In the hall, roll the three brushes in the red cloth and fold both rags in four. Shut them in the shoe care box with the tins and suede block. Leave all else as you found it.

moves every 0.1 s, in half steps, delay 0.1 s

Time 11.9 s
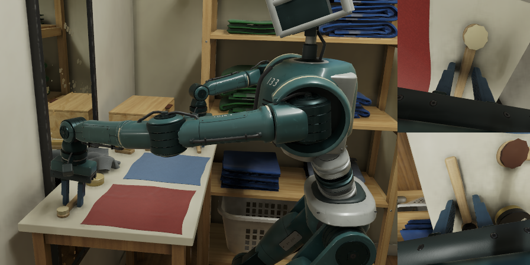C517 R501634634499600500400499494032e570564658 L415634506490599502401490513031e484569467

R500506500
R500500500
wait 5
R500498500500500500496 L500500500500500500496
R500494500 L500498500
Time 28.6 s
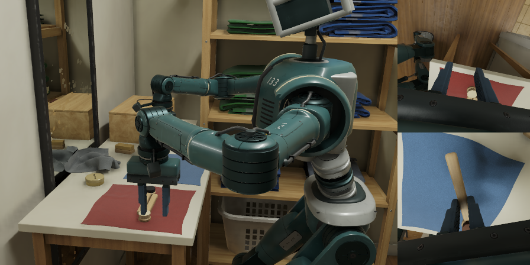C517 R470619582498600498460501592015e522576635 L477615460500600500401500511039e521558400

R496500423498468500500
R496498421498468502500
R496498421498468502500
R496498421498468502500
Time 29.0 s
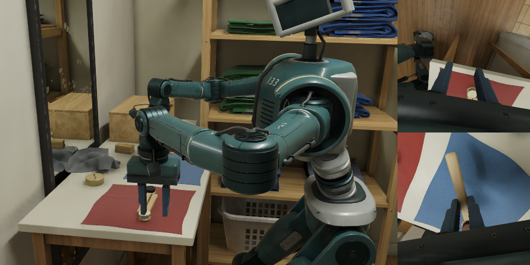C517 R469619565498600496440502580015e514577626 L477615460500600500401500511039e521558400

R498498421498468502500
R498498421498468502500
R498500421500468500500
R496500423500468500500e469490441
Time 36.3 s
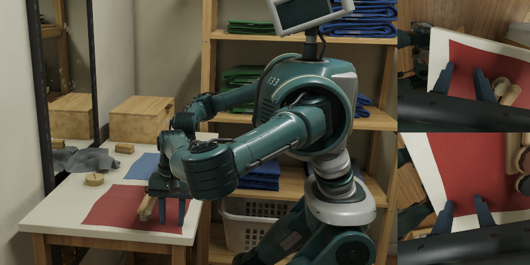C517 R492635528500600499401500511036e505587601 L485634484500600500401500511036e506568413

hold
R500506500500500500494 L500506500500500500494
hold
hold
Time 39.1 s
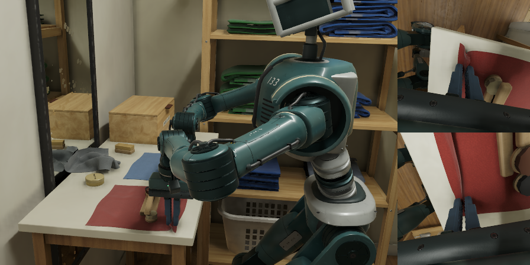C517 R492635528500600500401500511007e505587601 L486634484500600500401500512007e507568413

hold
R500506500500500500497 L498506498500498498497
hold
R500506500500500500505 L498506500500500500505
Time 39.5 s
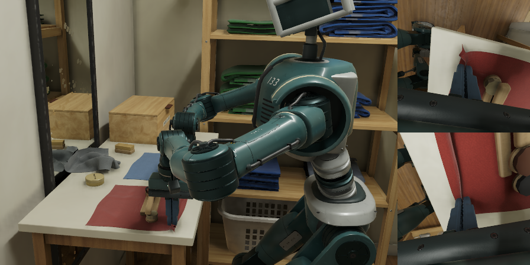C517 R491635528500600499401500511002e505587601 L486634484500600500401500511002e506568413

hold
R502508502502500498495 L500506500500500500495
R502506502
R500506500500500500500
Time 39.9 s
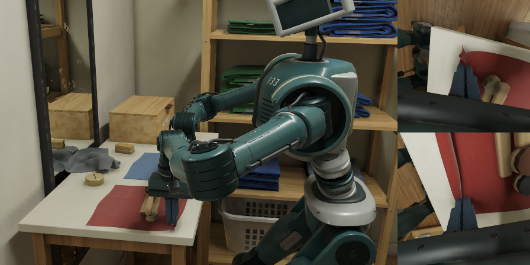C517 R492635528500600500401501511002e505587601 L485634484500600500401500511002e506568413

hold
hold
L500504498
hold
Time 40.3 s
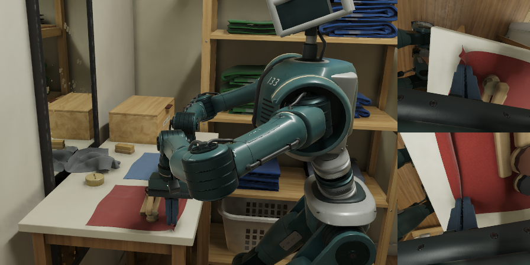C517 R492635528500600499401500511002e505587601 L485634484500600500401500511002e506568413

L500506500
hold
hold
R500504502502500498500 L500502498500500498500
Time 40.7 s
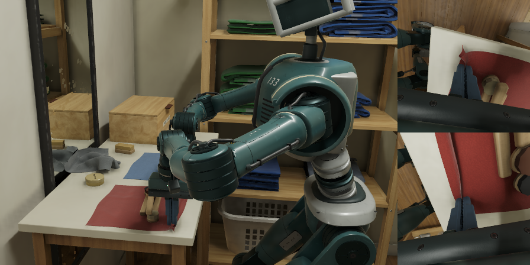C517 R491635528500600499401500511002e505587601 L485634484500600500401500511002e506568413

R498498502 L498498498
R498490500501500496500 L496490501499500496500
R496480501501500494500 L496482501499500494500
R494476501500500492500 L494478499498500492500
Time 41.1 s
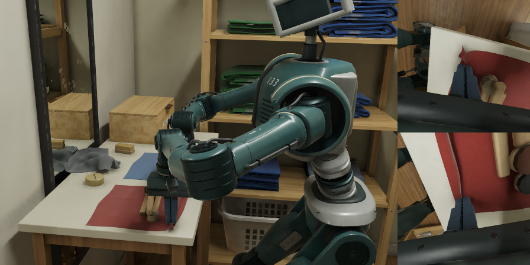C517 R491633528503600500401503511002e504586601 L485633484503600500401503511002e506567414

R490476502498500492500 L492478500498500490500
R488478501498500490500 L488480501498500490500
R484480503500500490500 L486482503500500490500
R482482502500500490500e492482493 L484482503500500490500
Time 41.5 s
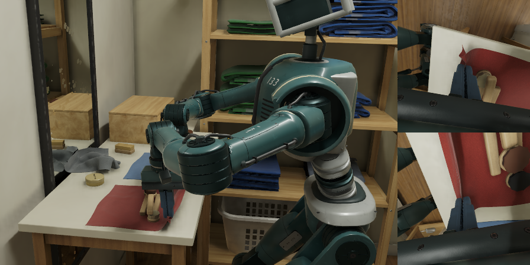C517 R489628529510599499401510511002e503584600 L483628484510600499401510511002e504565415

R480484502500500490500e491476496 L484484501498500490500
R478488503500500490500e491476496 L482486502498500490500
R478492503500500490500e493480495 L482490502498500490500
R476492503498500490500e494486493 L480490502500500490500
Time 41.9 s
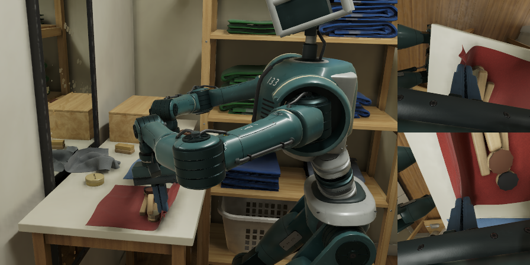C517 R484625529517598499402517511002e502579599 L479625484517599498402517511002e501564418

R476492503498502490500e494488491 L480492502500500490500
R476496503500502490500e496494489 L480494502500500490500
R476498503500500490500 L480496502498500490500
R476500503498500490500 L480498504498500492500
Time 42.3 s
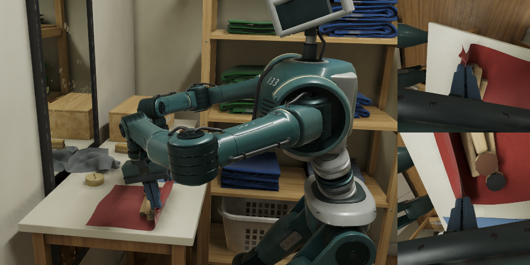C517 R479624530525597498404525511002e501577596 L475624485525597497404525511002e498564422

R474502503498500492500 L480500502498502492500
R474504503500500492500 L480502502498500492500
R474504501500500492500 L480504502500500492500
R476504501501500494500 L480504502500500492500
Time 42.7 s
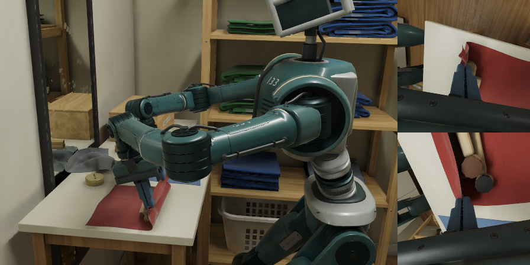C517 R473624531531595497406531511002e500577592 L470624486530595496405530511002e496565426

R478502503499500494500 L482502502499500494500
R484502503 L486500503499500496500
R488502502499500496500 L492500500499500496500
L496500499
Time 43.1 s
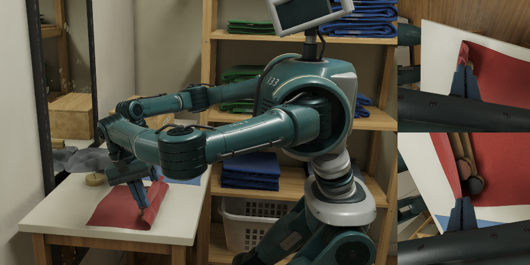C517 R470625531534594496407534511002e499576590 L467624486534594496407534511002e494565429

hold
hold
R498500500500500498500 L498500500
R494500501 L494500501500500498500
R492500500499500496500 L490498502499500494500
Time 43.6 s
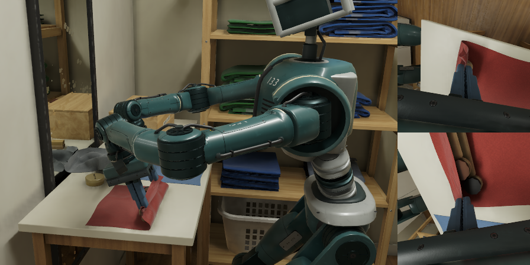C517 R469625531535594496407535511002e499576589 L467624486534594496407535511002e494565430

R490498500501500494500 L488498502498500492500
R488498501500500492500 L488498502499500494500
R488500501498500492500 L488500502499500494500
R490502502498500492500 L486500501501500494500
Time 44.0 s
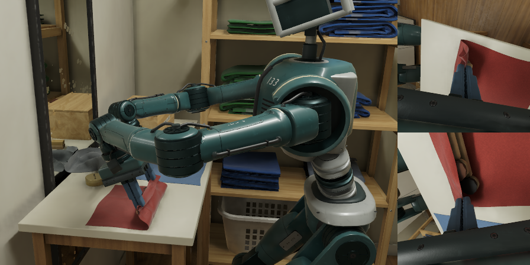C517 R467625531539592496409539511002e499575585 L465624486539592495408539510002e492566433

R490504502499500494500 L486502503500500492500
R490504500501500494500 L490502502499500494500
R492502500 L494502501499500496500
L496500499
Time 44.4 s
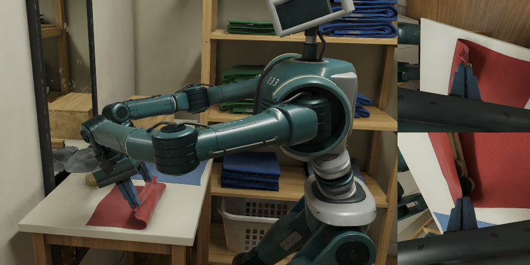C517 R464625531543590495411544511002e498575581 L462624487543590495410543510002e490566436

hold
hold
hold
hold
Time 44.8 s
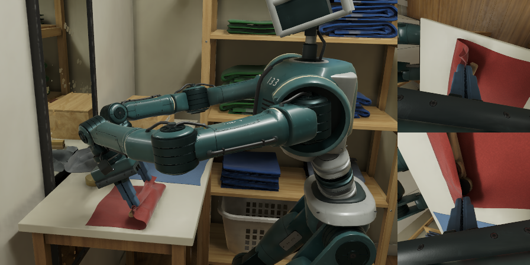C517 R464625531543590496411544511002e498575581 L462624487543590495411544510002e490566437

hold
R498500500498500500510 L498500500500500502510
R496498501499500504507 L496500501501500504507
R497498503499500506500 L494500499499500506500
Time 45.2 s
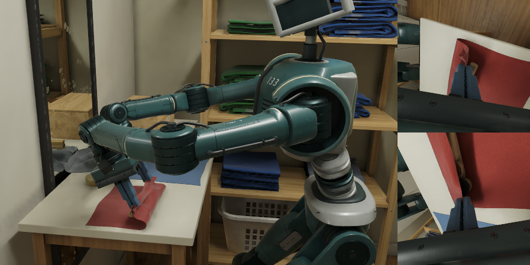C517 R464625531543590495410543510011e498575581 L462624487542590495410543510007e490566436

R495498503500500508504 L492500500500500508504
R494498501500500510500 L492500500502500510500
R492496500501500512512 L490500500502500512513
R492496500502498512500 L490500502501500512500
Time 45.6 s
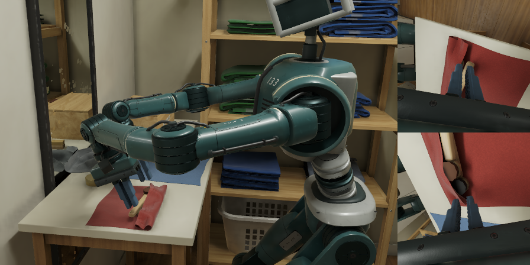C517 R463625532537593495408537510017e498574584 L460624487537593496408537510008e491565435

R492496502503500514503 L490500502501500514517
R494498501501500512500 L492500500502500512500
R496498501500500508500 L494500499502500508500
hold
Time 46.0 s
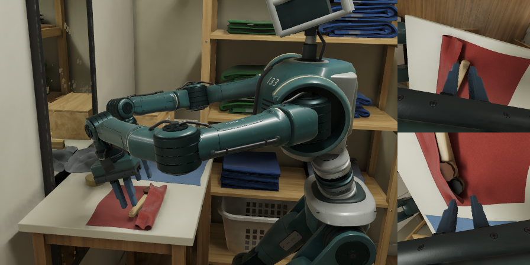C517 R462624532529596496405529510024e498574587 L458624487528596497405529511025e492565433

hold
R500500500
hold
R498500500 L500500500500500502500
R495502503501500506500 L495502497501500506497
R491504506502500510495 L492502491502500510500
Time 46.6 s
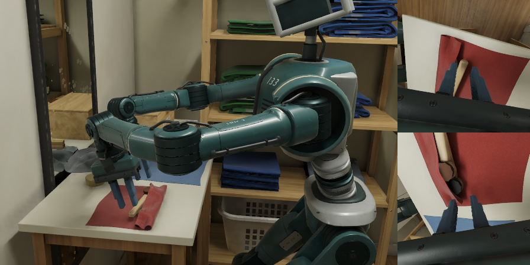C517 R461624532527596496404528510024e498574587 L458624487527596497404527511025e492565432

R486506509501500516500 L486504484501500516496
R480510512503500522495 L483506479502500520494
R482514512503500522500 L484510481503500522500
R486516509502500520500 L486516484502500520500
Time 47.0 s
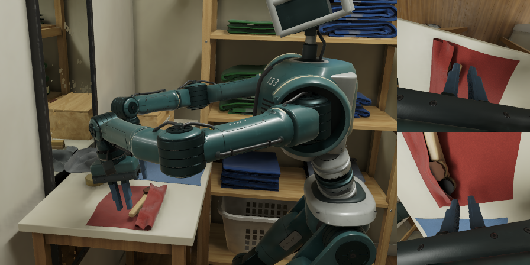C517 R458626534515599498402515511016e499574591 L455625483515599498402515511016e495564427

R491520506501500516500e504502520 L494522491501500516500
R497526503501500512500 L501528496501500512500
R500528502500500510500 L504530499502500510500
R504526501502500508500 L504526499502500508500
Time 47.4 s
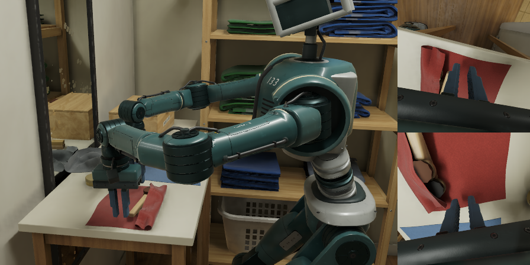C517 R456630535504600499401504511016e500576595 L454630482504600499401504512016e498566423

R508518500501500506500 L508520498501500506500
R512512499501500504500 L514512499
R518504498 L520504498
R524500497 L524500497
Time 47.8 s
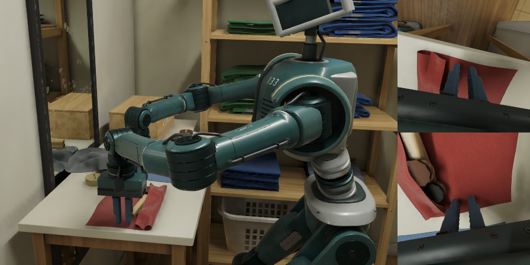C517 R458634535500600500401500511016e501577597 L456634482500600500401500512016e499567421

R528500496 L528500496e509492486
R530500498 L530502496
R530500498 L530500496
R530500498 L530500496
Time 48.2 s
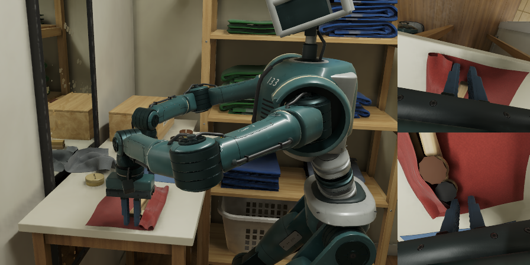C517 R464634535500600500401500511016e502578599 L462634481500600500401500512016e502566418

R532500497500500500500 L530500498
R530500498 L530500498
R530500496 L530500496
R528500496 L528500496
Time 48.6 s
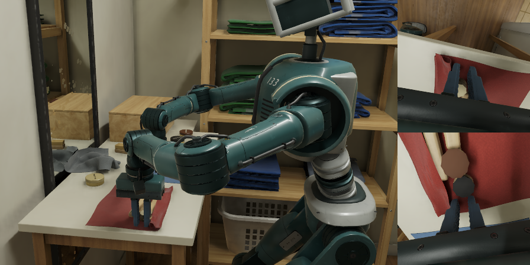C517 R471634534500600500401500511016e502580601 L468634480500600500401500512016e504566415

R524500497e502496508 L524500497
R516500499 L516500499
R508500500 L508500498
hold
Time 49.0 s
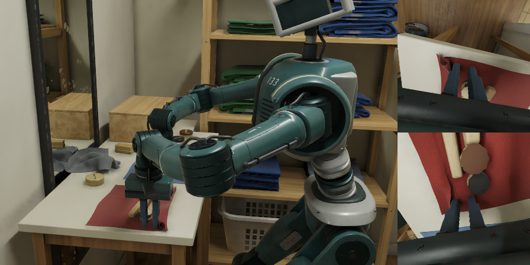C517 R475634533500600500401500511016e503579602 L472634480500600500401500512016e506566414

L500500500
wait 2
R504500499 L504500499
R510500498 L508500500
R518500498 L514500499
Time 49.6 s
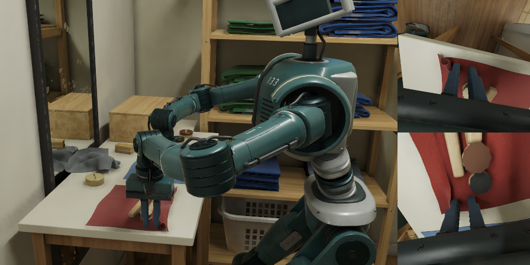C517 R476634533500600500401500511016e503579603 L473634479500600500401500512016e506566413

R522500497 L520500498
R524500497 L522500497
R524500497 L522500497
R526500497 L522502497
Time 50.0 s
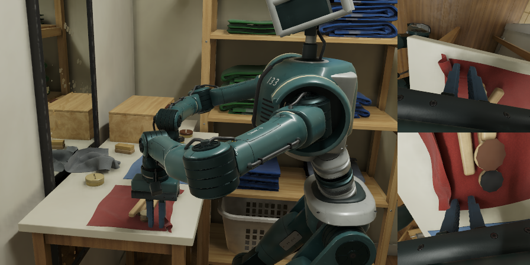C517 R481634533500600500401500511016e503580603 L477634479500600500401500512016e508566412

R526500497 L522502499
R526500497 L522500499
R524502499 L522500497
R524502499 L522500497
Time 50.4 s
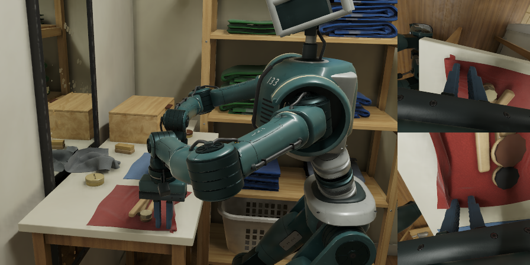C517 R486634532500600500401500511016e504581604 L482634479500600500401500512016e509567410

R524500497 L520500498
R518500496 L516500499
R512500498 L512502498
R506500499
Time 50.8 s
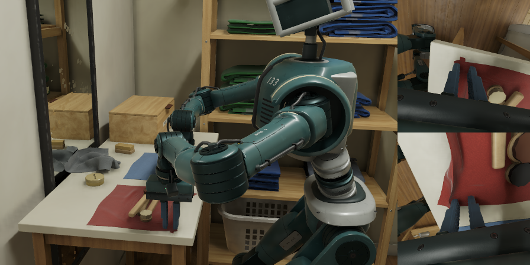C517 R490634532500600500401500511016e504582604 L485634478500600500401500512016e511567409

L502500500
hold
hold
R504492499500494500500 L498492498500502500500
R506484499500488500506 L496484499498506500504
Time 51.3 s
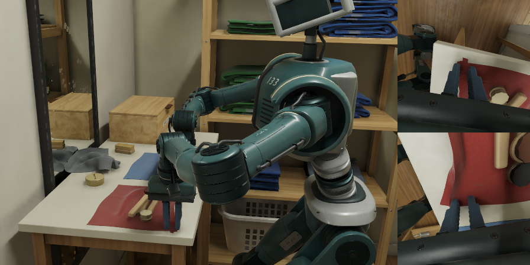C517 R491634532500600500401500511016e504582604 L486634478500600500401500512016e511567409

R509472496498480500500 L491472496498510500500
R513468495500472500500 L489466494500512500500
R517472492500470500500 L483468487500514500500
R520478490500472500500 L480474484500516500500
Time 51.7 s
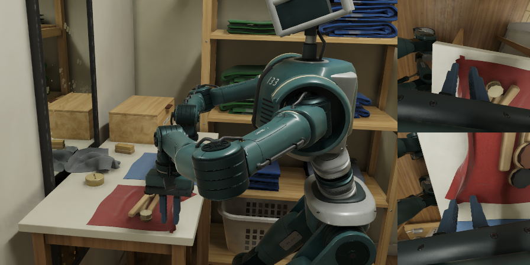C517 R493628531500600500400500494022e503579604 L484628477500600500402500519020e511564408

R519486492500478500500 L480480484500514500500
R515492493500486500500 L483486487500510502500
R507496496500492500500
L498498498
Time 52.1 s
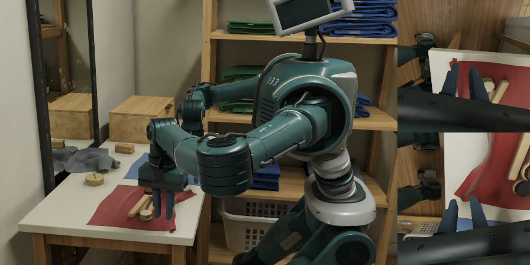C517 R497625529500600500402500481022e502577603 L480624474499600500404499528020e512563407

R500500500500500500500
hold
L502500502500500498497
L506502507500498498500
